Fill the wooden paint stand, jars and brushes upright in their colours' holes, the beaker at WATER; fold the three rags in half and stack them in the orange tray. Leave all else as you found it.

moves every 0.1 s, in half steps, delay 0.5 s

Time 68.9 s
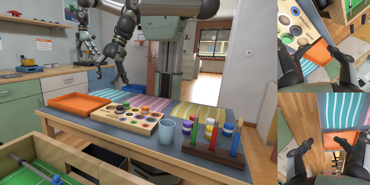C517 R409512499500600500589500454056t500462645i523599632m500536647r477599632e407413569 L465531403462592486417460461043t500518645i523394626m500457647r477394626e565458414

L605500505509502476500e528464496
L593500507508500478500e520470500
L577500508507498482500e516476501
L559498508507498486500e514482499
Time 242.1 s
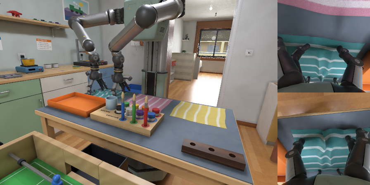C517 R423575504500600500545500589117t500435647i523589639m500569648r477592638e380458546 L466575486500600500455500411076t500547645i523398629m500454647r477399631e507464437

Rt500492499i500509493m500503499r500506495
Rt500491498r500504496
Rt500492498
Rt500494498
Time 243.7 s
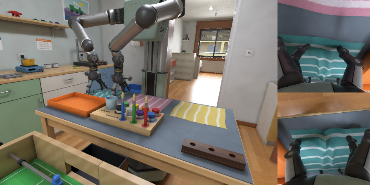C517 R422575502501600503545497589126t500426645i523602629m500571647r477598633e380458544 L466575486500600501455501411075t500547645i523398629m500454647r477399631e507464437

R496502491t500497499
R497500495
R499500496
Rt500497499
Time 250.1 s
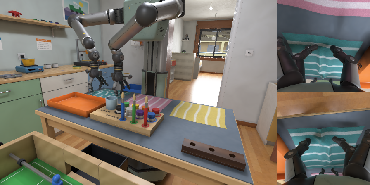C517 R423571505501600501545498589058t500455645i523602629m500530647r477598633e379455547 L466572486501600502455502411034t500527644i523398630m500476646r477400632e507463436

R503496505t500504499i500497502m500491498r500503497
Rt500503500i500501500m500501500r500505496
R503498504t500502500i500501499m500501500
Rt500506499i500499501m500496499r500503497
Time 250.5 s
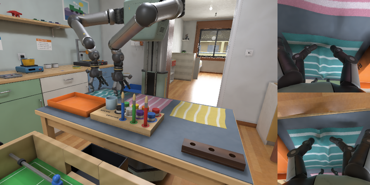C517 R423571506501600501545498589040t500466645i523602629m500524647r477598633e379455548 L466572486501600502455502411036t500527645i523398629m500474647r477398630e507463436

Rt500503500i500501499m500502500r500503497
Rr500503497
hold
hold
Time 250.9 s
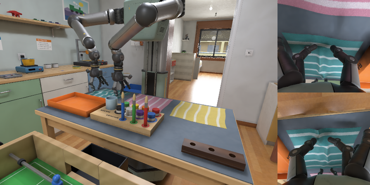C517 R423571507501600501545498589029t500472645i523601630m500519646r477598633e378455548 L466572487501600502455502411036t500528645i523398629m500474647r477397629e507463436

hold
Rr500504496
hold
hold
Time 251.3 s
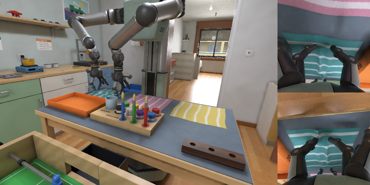C517 R423571507501600501545498589028t500475645i523602629m500521646r477599632e378455548 L466572486501600502455502411036t500527645i523398629m500474647r477397629e507463436

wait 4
R504502499 L502500500
R504504501 L502502500
R502506502 L502506500
R502510502 L502508500
R504512501 L502508500
R504510501 L502506502
R502508500 L502506502
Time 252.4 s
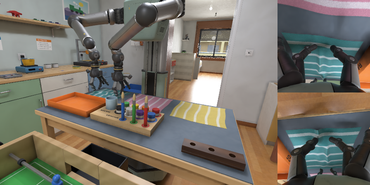C517 R423571507501600501545498589029t500475645i523603629m500522646r477600632e378455548 L466572486501600502455502411036t500527645i523398629m500474647r477397629e507463436

R502508502 L502504500
R502506502 L502504500
R502504502
hold
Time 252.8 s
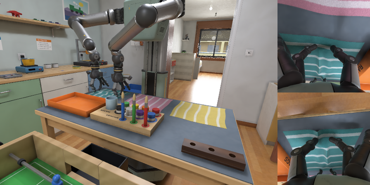C517 R423574507501600501545498589029t500475645i523603629m500522646r477600632e379457548 L466574486501600502455502411036t500528645i523398629m500474647r477397629e507464436

L502504500
R502504502
hold
Rt500499501
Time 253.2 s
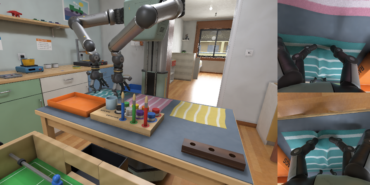C517 R423575507501600501545499589029t500476645i523603629m500522646r477600632e379458548 L466575486501600502455502411036t500528645i523398629m500474647r477397629e507465437

Rm500501501 Lt500500501
Rt500500501m500500501r500503498 Lt500499500m500502500
Rt500504500m500496500 Lt500495500m500505500
R503504504502500500500m500495500 Lt500492500m500509500
Rt500505500 Lt500489500m500512500
Rt500499500m500495500 Lt500497499i500501501m500506499r500501501
R503504504t500499500m500494500 L502504500500500500500t500493498i500504503m500512496r500505504
Rt500502499m500498499 Lt500492497i500506505m500516495r500506505
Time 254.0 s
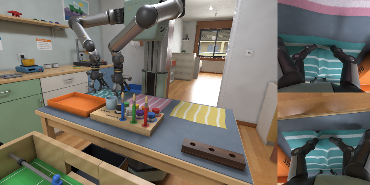C517 R423575507501600501545499589029t500476645i523603629m500523646r477600631e379458548 L466575486501600502455502411036t500528645i523398629m500474646r477397629e507465437

Rt500506499i500498502m500494498r500498502 Li500506505r500506505
Rt500509498i500495504m500489496r500494505 Li500506505m500507498r500506505
Rt500509498i500494505 Lt500495499i500507505m500504499r500506505
Ri500494505m500493497r500494505 L504500499i500507504m500503500r500507505
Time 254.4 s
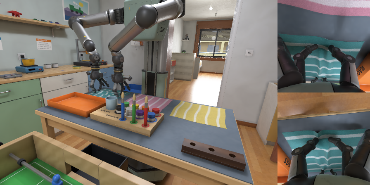C517 R423575507501600501545499589026t500477645i523603629m500520647r477602629e379458548 L466575487501600502455502411028t500521645i523398629m500476647r477397629e507465437

Rt500507498i500494505m500495499r500494505 Li500507504r500507504
Rt500506499i500493505r500493505 Lt500497500i500507504m500503500r500504503
Rt500506499i500493504r500493505 Lt500497500i500506503m500504500r500505503
Rt500506499i500493504m500497499 Lt500496499i500506503m500504499r500505503
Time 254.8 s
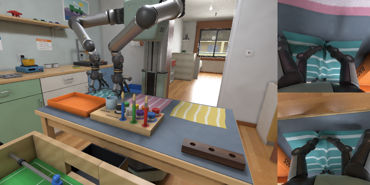C517 R423575507501600501545499589019t500478645i523601630m500514645r477601631e379458548 L466575486501600502455502411008t500516643i523404635m500490643r477404635e507465437

Ri500493504r500495503 Lt500496499i500505503m500504499r500501501
Rt500505499i500494504m500497499 Lr500501501
Ri500494503 Li500503502m500502500r500501500
Ri500494503m500498500r500497502 Lt500499500m500499501r500497498
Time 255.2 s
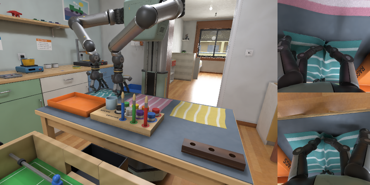C517 R423575507501600501545499589006t500483643i523593636m500507643r477593637e379458548 L466575486501600502455502411005t500514643i523413640m500491643r477412640e507465437

Rt500503499i500495503 L502500502t500500501i500498499r500494496
Rt500504499i500497502r500498501 Lt500499501i500495497m500500501r500491494
Rt500505499m500496499r500500499 Lt500496499i500497499m500504499r500494496
R503502504r500501499 Li500501501r500497498
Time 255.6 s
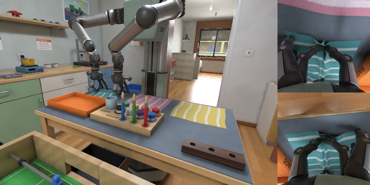C517 R423575507501600501545499589003t500486643i523585641m500506643r477586641e379458548 L466575486501600502455502411001t500512643i523419643m500494643r477414642e507465437

Ri500499500r500498501 Lt500495498i500504502m500505498r500499499
Rt500506498m500495498r500496502
Lt500495499i500503501
Lr500498499
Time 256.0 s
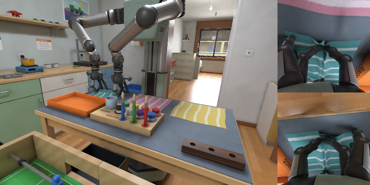C517 R423575507501600501545499589002t500486643i523579645m500506644r477584643e379458548 L466575486501600502455502411001t500512643i523418643m500493644r477412641e507465437

Rr500498501
Rr500498501 Lm500506498
Li500501500
Lt500495498
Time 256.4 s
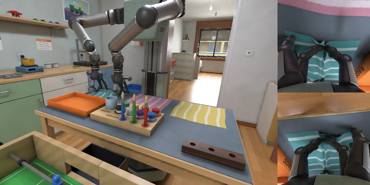C517 R423575507501600501545499589002t500486644i523578645m500506644r477582643e379458548 L466575486501600502455502411000t500511643i523420644m500494644r477413641e507465437

R503500504r500499500 L502498502
R503496504 L502496502
R503494504 L502494502
R503492504 L502490502
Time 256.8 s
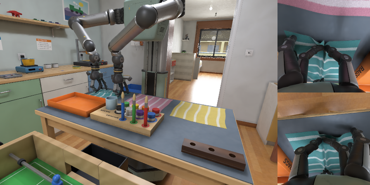C517 R423575507501600501545499589001t500487644i523578645m500506644r477579645e379458548 L466575486501600502455502411000t500510644i523423645m500494644r477412641e507465437

R502488502t500504499 L502486502
R502486500e499486494 L502486500
R502486500m500496499 L502488500
R504486499t500503499m500496499 L502488500
R504488501t500504499 L502486502t500496499m500505498
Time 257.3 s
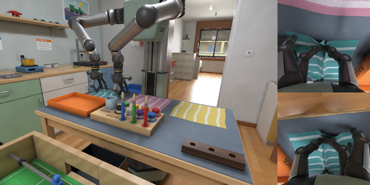C517 R423574507501600501545498589000t500489643i523578645m500504643r477578645e379458548 L466574486501600502455502411000t500510644i523423645m500494644r477412641e507465437

R502488500t500499502i500525484m500503503r500525484 L502488502
R500490500t500501502m500501503 L502490502t500501502i500475484m500498503r500486489
R502492502t500502501m500499502 Lt500498501m500500502
R502496502t500504500 L502496500t500497501i500480487m500502501
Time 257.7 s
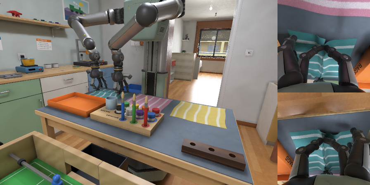C517 R423572507501600502545498589000t500490643i523578645m500504644r477578645e379456547 L466572486501600502455502411000t500509643i523423645m500495644r477412641e507463436

Rt500501499m500498499 Lt500499499m500502499
R502498500t500504498i500499501m500493497r500499501 Lt500496498i500501501m500506497r500500499
Ri500494505m500494497r500496504 Li500506505m500506498r500503502
Rt500503499m500496498 Lt500497499i500505504m500504498r500502502
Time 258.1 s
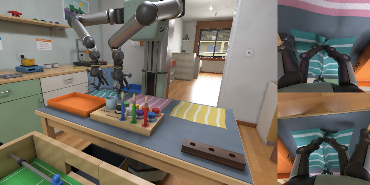C517 R423570507501600502545498589000t500489645i523599632m500506647r477599632e378454548 L466570486501600502455502411000t500509644i523410638m500493646r477405636e507462436

R502496502t500493500i500498502m500506500r500498501 Lt500505500i500501501m500496500r500498499
R502494502t500480501i500503497m500522501r500502498 L502498502t500516501i500497497m500484501
R505492503t500476500i500505496m500529500r500504496 Lt500521500i500495496m500478500r500496497
R505492505t500479500 L500496500t500518500m500481500r500496496
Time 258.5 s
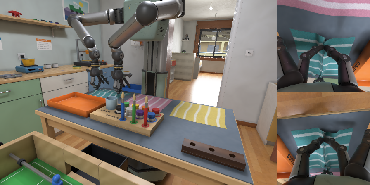C517 R423570507501600502545498589000t500491645i523602630m500505646r477602630e378454548 L466569486501600502455502411000t500508645i523399631m500494646r477400632e507461435

R508494507i500504496 L500494500m500489500r500496496
R510496508i500502498
R510498508m500502500 L502496502
R510498508t500498500i500503497 L500496500
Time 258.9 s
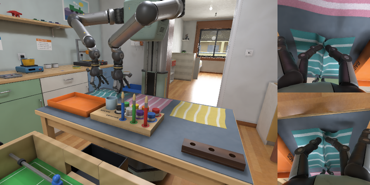C517 R423569507501600502545498589018t500481645i523599632m500516647r477600632e378454548 L466569486501600502455502411013t500516645i523401632m500486647r477402633e507461435

R510498510 L500496500
R508498511
R506498507 L502498502
R505498503
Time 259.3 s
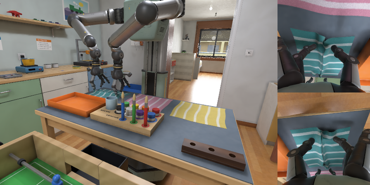C517 R424568509501600501545498589052t500465645i523601631m500534646r477602629e378453548 L466569486501600502455502411041t500530645i523397629m500471647r477398629e507461435

hold
hold
R502500502
hold
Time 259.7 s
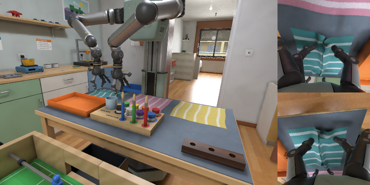C517 R426568511501600502545498589053t500464645i523601631m500535646r477602629e378454549 L466568486501600502455502411042t500531645i523397629m500471647r477397629e507461435

hold
hold
hold
hold
hold
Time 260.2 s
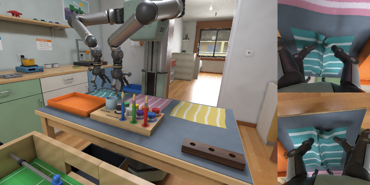C517 R426568511501600502545498589053t500464645i523601631m500535646r477602629e378454549 L466568486501600502455502411042t500531645i523397629m500471647r477397629e507461435

R502500500 L502500500
R502504500 L502504500
R504508501 L504510501
R502512502 L504514501
R502516500 L502514500
R502516500 L502514500
R502514502 L502514502
R502512502 L502512502
R504510499 L502510500
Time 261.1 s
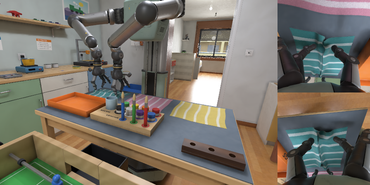C517 R426569511501600502545498589053t500464645i523601631m500535646r477602629e378455549 L466569486501600502455502411042t500531645i523397629m500471647r477397629e507461436

R502508500 L502508500
R502506500 L502506502
R502504502 L502506502
R502502502
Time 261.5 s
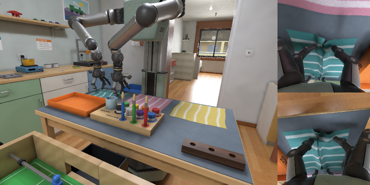C517 R426573511501600502545498589053t500464645i523601631m500535646r477602629e379457549 L466573486501600502455502411042t500531645i523397629m500471647r477397629e507464436

R502504502
hold
L502504500
hold
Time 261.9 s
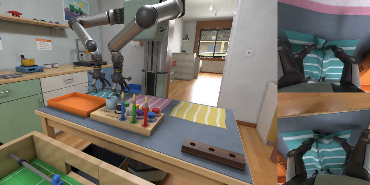C517 R426575511501600502545498589053t500464645i523601631m500535646r477602629e379458548 L466575486501600502455502411042t500531645i523397629m500471647r477397629e507465437

Rm500501501
Rt500498500m500503501 Lt500503501m500498500
Rt500494500m500507501 Lt500507501m500494500
Rt500489500m500512500 Lt500512501m500489500
Rt500484500m500518500 Lt500517500m500484500
Rt500479499m500524499 Lt500522499m500480499
Rt500476498m500526498 Lt500525499m500478499
Rt500476497m500527497 Lt500526497m500478498
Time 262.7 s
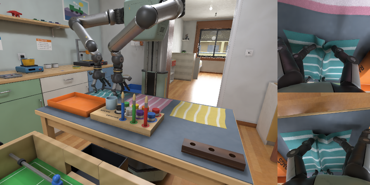C517 R426575511501600501545499589053t500463645i523601631m500534646r477602629e379459548 L466575486501600502455502411042t500530645i523397629m500471647r477397629e507465437

Rt500478496m500525496 Lt500525496m500479497
Rt500479495m500513498 Lt500524496m500488499
Rt500483496m500501502 Lt500521495m500492500
Rt500494501m500498503 Lt500509500m500492501
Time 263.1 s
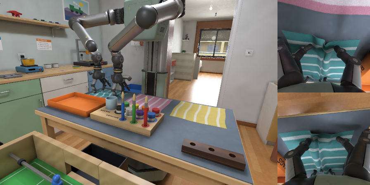C517 R426575511501600501545498589075t500452645i523601631m500545646r477602629e379459548 L466575486501600502455502411066t500541645i523397629m500458646r477397629e507465437

Rt500501504m500499503 Lt500498503m500493501
Rt500505504 Lt500492504m500496501
Rt500505504 Lt500492503m500500501
Rt500505503m500499501 Lt500492503m500503502
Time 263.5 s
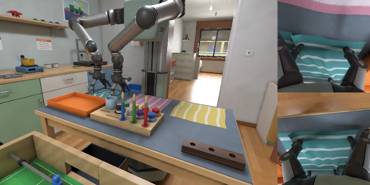C517 R426576511501600501545498589126t500427642i523601631m500574643r477602629e379459548 L466576486501600502455502411116t500568642i523397629m500435644r477397629e507465437

Rt500506503 Lt500486504i500502502m500518504r500503503
Rm500499500 Lt500476505i500505504m500535505r500505504
Rt500506502 Lt500467504i500508506m500549502r500506505
Lt500472503i500506505m500540501r500506505
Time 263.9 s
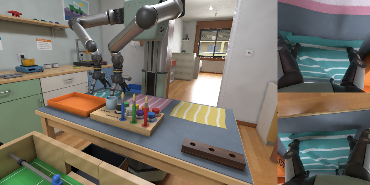C517 R426576511501600501545498589126t500421643i523601631m500574646r477602629e379459548 L466576486501600502455502411126t500574643i523397629m500427646r477397629e507465437

Lt500482501i500506505m500525500r500506505
Rt500504501 L504510497t500493499i500507505m500507499r500507505
Lt500497498m500499498r500507504
Lt500498498i500505503m500497498r500507504
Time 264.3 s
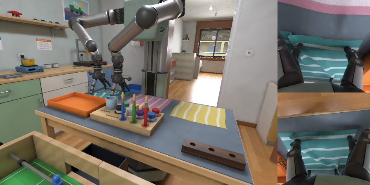C517 R426575511501600501545499589126t500424645i523601631m500573647r477602629e379459548 L466575486501600502455502411112t500566645i523399631m500437649r477400631e507465437

Lt500496498i500505503m500500498r500507504
Lt500495498m500501498r500506504
Rt500503501 Lt500495499i500502501r500502501
Rm500498501 Li500498499m500501499r500497498
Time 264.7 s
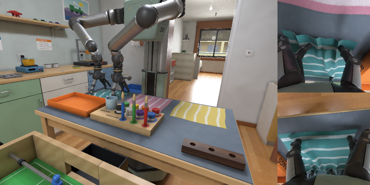C517 R426575511501600501545499589126t500426645i523601631m500573646r477602629e379459548 L466574486501600502455502411077t500551648i523407637m500457650r477407637e507465437

Lt500495500i500495497r500493496
Lt500496500i500493495m500501500r500492495
Li500493495r500492495
Li500494495m500501500r500494496
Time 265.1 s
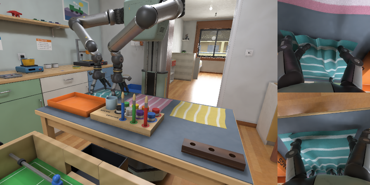C517 R426575511501600501545499589126t500426645i523601631m500574646r477602629e379459548 L465575486501600502455502411077t500549645i523414641m500455647r477415642e507465437

R502500502 L504502501t500495500i500495496m500502500r500495496
R502498502 L504500501t500491500i500498499m500508500r500498499
R502494502 L504496501t500487499i500504503m500515499r500504503
R502488502t500502501m500499500 L504488501t500487499i500507505m500515499r500507505
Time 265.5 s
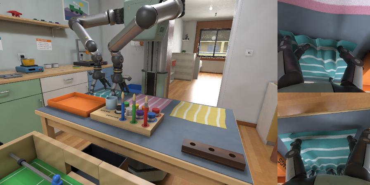C517 R426575511501600501545499589126t500426645i523601631m500573647r477602629e379459548 L465575486501600502455502411077t500548645i523410639m500454646r477410639e507465437

R502482502t500500501m500501500 L502482500t500490499
R502480502t500498500 L500480500t500502501i500490492m500495501r500490492
R504480499t500498499 L502480502t500508501m500489501r500489491
R502484500 L502484502t500511501m500487501r500490492
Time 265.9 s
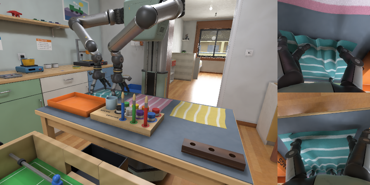C517 R426575511501600501545499589126t500426645i523601631m500573647r477602629e379459548 L466575486501600502455502411074t500547645i523403634m500456646r477404634e507465437

hold
L502498500
Rt500501500i500502498 Lt500499500m500501500
R502498500t500504500m500496500 Lt500495500m500506500
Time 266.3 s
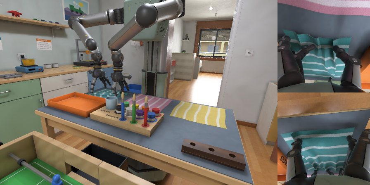C517 R426572511501600501545498589126t500427646i523601631m500573647r477602629e378457549 L466572486501600502455502411050t500535644i523407637m500468646r477407637e507463436

R502498498t500507500m500493500 L502498502t500492500m500509500
R501498496t500510500m500490500 Lt500496500m500505500
R499498494t500510499m500490499 L503498504t500496500m500505500
R499498494t500509499m500490499 L503500504m500503499
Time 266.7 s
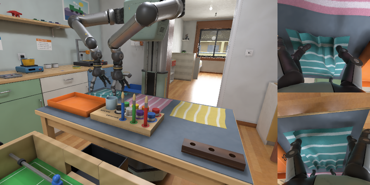C517 R426570511501600501545498589126t500426645i523601631m500573647r477602629e378456549 L466570486501600502455502411072t500545645i523398630m500456647r477397629e507462436

R499500494t500507499m500490499 L503500504t500492499i500503502m500513498r500502502
R499500494t500506500m500490500 L503500504t500498500i500499500m500501500r500500499
R501498494t500506500m500489500 L503498504t500499500
R501498494t500507500m500489500 L503498504
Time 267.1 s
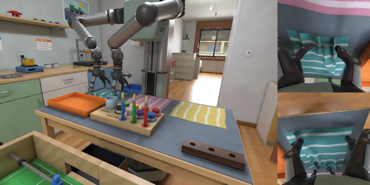C517 R426570510501600502545498589115t500433645i523600632m500566647r477602629e378456549 L466570486501600502455502411060t500540645i523398629m500463647r477397629e507462436

R499498494t500508500m500495500 L503498504m500498500r500498498
R499498494t500509500m500496500 L503500504r500498498
R499498494t500509500 L503500504
R499498496t500501500i500502498m500492500r500499501 L503498504
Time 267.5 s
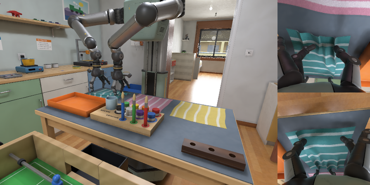C517 R425570509501600502545498589093t500442645i523600632m500553646r477602629e378456548 L466570487501600502455502411047t500535645i523400631m500470646r477398630e507462436

R501498494t500497500m500499500r500501500 L503498504r500498498
R501498494t500499500i500503497 L503498504
R499498494t500504500i500503497 L503500504r500495495
R499498494t500507500i500502498m500490499r500497502 L503500504
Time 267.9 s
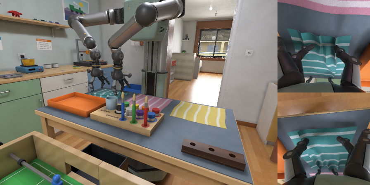C517 R424570508501600502545498589077t500450645i523600632m500544646r477602629e379456548 L466570487501600502455502411052t500536645i523398629m500466647r477401633e507463436

R499500494t500501500i500503497m500501500r500499501 L503500504r500494495
R499500496t500502500 L503498504
R501498496r500501499 L503498504
R501498496
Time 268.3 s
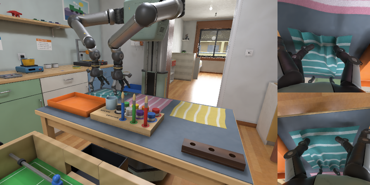C517 R424570506501600502545498589072t500451645i523599632m500541646r477603629e379455547 L466570488501600502455502411052t500536645i523398629m500466646r477403634e506463436

R499498496
L504498501
hold
hold
